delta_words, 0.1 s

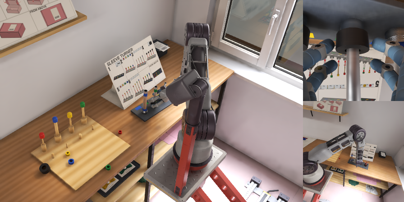R 96 1362 1587, -63 71 32, -45 0 -90, 53, tips 18 -35 146, 18 35 146, -18 35 147, -18 -34 146. Base. Camera 1425, 4 65 76, 100 -6 0

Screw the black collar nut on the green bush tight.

R tipaway 0 close 1t500500500i500500500m500498500r500500500 B500500500
